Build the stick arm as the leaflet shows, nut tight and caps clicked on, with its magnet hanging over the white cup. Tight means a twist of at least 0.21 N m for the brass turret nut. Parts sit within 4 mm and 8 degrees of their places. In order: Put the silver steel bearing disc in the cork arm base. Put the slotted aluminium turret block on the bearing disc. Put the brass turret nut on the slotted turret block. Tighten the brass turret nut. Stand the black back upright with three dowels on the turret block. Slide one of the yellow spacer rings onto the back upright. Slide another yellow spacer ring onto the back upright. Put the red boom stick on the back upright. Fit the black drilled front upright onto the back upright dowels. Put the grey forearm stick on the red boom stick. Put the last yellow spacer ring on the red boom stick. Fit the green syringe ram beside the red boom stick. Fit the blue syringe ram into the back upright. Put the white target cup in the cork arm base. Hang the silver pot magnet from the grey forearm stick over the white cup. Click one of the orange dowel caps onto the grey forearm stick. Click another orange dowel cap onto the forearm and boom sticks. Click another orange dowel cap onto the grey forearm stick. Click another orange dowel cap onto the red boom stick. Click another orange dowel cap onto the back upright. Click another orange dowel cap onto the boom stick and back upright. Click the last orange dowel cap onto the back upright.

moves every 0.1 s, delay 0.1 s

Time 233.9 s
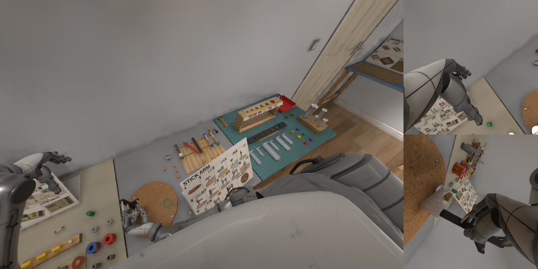C552 R416681282449511585414498449014t516533634i526563635m508564635r488546560e540648281 L369622301500600500540500408104t509510633i525388635m506387635r489387631e377627210 E476552

R504502498t500529489
R502502498t500529489
R501502498t500529489
R501502499t500529489
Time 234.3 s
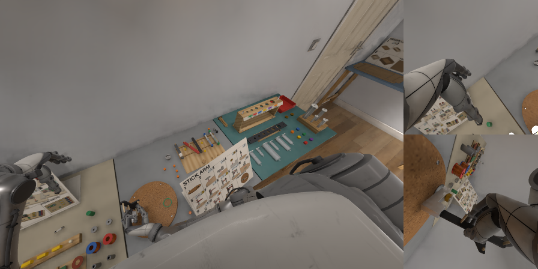C552 R416681281449510585414498449014t516533634i526563635m508564635r488546560e539648281 L369622301500600500540500408104t509510633i525388635m506387635r489387631e377627210 E476552

R501502501t500529489
Rt500529489
Rt500529489
Rt500529489
Rt500529489
Rt500529489
Rt500529489
Rt500529489
R502501500t500529489
R502499500t500529489
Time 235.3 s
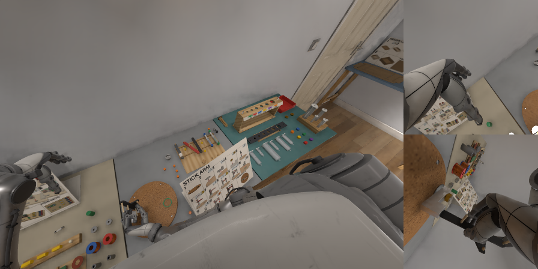C552 R416681282449510585414498449014t516533634i526563635m508564635r488546560e539648281 L369622301500600500540500408104t509510633i525388635m506387635r489387631e377627210 E476552

R501498500499500501500t500529489
R500497500498501502500t500529489
Rt499524491i498490496m498488494
R501498500499501501500t499520493i499492497m498490495
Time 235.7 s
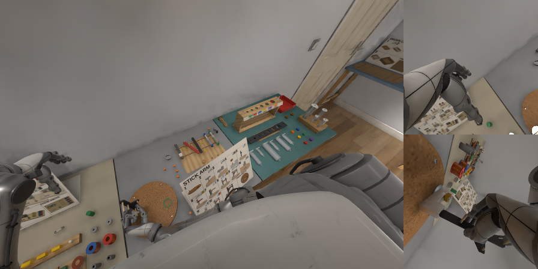C552 R416680282450511586414496450014t516533634i526563635m508564635r488546560e539648280 L369622301500600500540500408104t509510633i525388635m506387635r489387631e377627210 E476552

Rt499520493
Rt499520493
Rt499520493
Rt499520493
Rt499520494
Rt499520494
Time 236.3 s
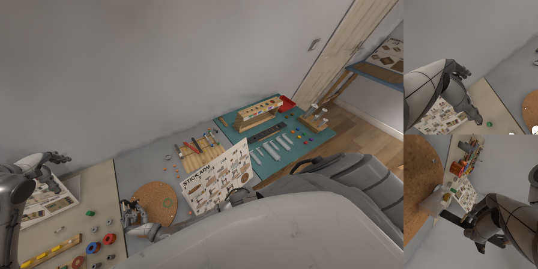C552 R416680282450512586413496450015t516533634i526564635m506564635r488546560e539648280 L369622301500600500540500408104t509510633i525388635m506387635r489387631e377627210 E476552

Rt499520493
R502499499501499500500t499521493i498492497
R502499498501498499500t499521493
Rt499520493
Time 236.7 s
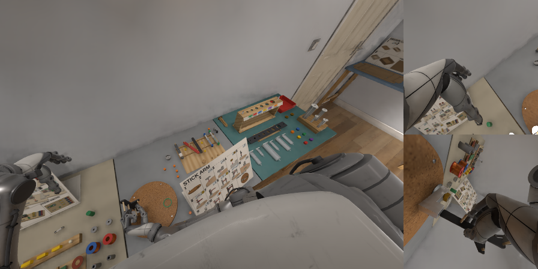C552 R416680282449511586414496449015t516533634i526564635m506564634r488546560e539648281 L369622301500600500540500408104t509510633i525388635m506387635r489387631e377627210 E476552

R502501499t499520493
R502502500t499520493
R501502500t498520493
R501502499t498520493
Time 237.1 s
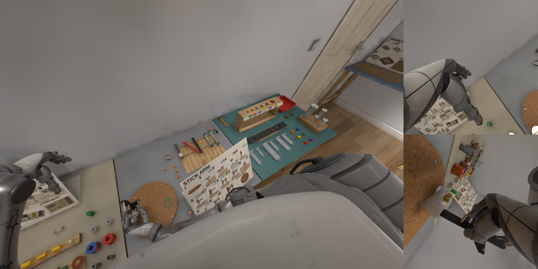C552 R416681282449511585414497449015t516533634i526564635m506564634r488546560e540648281 L369622301500600500540500408104t509510633i525388635m506387635r489387631e377627210 E476552

R501502499t498520493
Rt498520493
Rt498520493
Rt498520493
Rt498520493
Rt498520493
Rt498520493
Rt498520493
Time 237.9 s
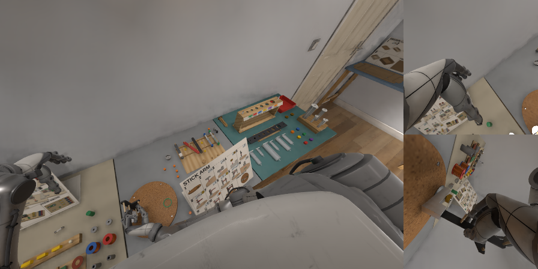C552 R416682282449511585414497449015t516533634i526564635m506564634r488546560e539648281 L369622301500600500540500408104t509510633i525388635m506387635r489387631e377627210 E476552

R501503499t498520493
R501507500t498520493
R501510500t498520493
R501511500t498520493
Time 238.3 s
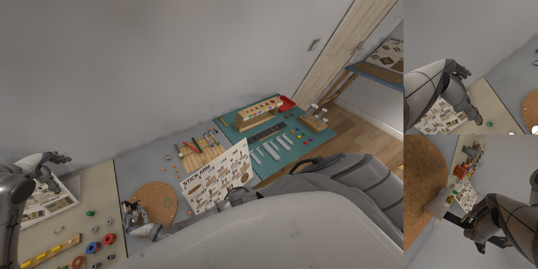C552 R416684282449511585414497449015t516533634i526564635m506564634r488546560e539647281 L369622301500600500540500408104t509510633i525388635m506387635r489387631e377627210 E476552

R501510499t498520493
R501509499t498520493
R501509499t498520493
R501508500t498520493
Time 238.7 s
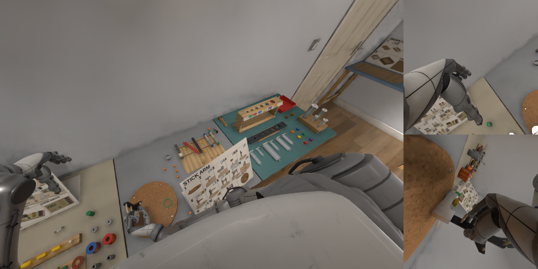C552 R416688282449511585414497449015t516533634i526564635m506564634r488546560e536647281 L369622301500600500540500408104t509510633i525388635m506387635r489387631e377627210 E476552

R502507500t498520493
R502506499t498520493
R501504499t498520493
R501502499500500499500t498522493i498490497m500489495
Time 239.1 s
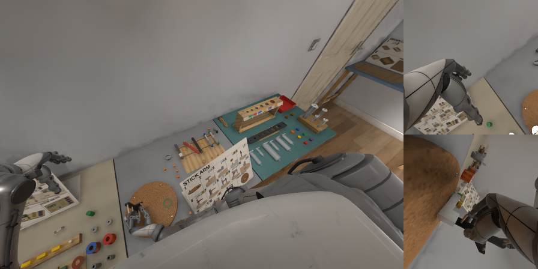C552 R416691282449511585414497449015t516533633i526564635m506564634r488546560e534647281 L369622301500600500540500408104t509510633i525388635m506387635r489387631e377627210 E476552

Rt499526491i498489496m500487494
Rt499529489i498487495m499486493
Rt499529489
Rt499529489
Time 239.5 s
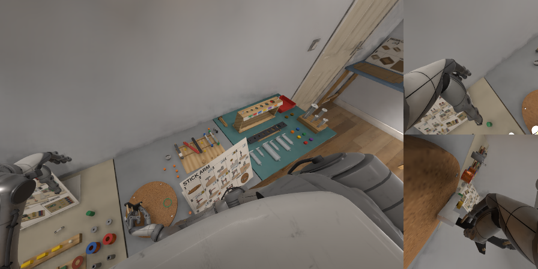C552 R416691282449511585414498449014t516533634i525563635m506564634r488546560e534647281 L369622301500600500540500408104t509510633i525388635m506387635r489387631e377627210 E476552

R502501500t499529488m500486493
R502499500t499529488
R502497500t499526490i498489496m500487494
R502497500t499512497i499495499m499494498
Rt500499500i500499500m499500500
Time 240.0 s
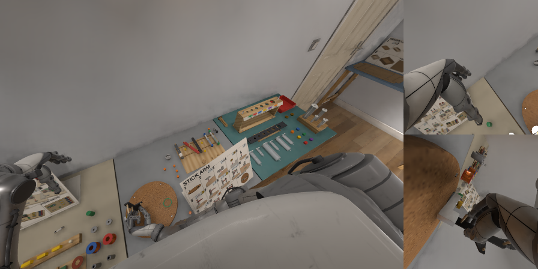C552 R416691282449512585414498449014t516534633i526564635m507564634r488546560e535647281 L369622301500600500540500408104t509510633i525388635m506387635r489387631e377627210 E476552

Ri500500499m499500500
Rt500499500i500500499m500500499
Rt500499500i500501500m500500499
Rt500498500i500501500m500502499
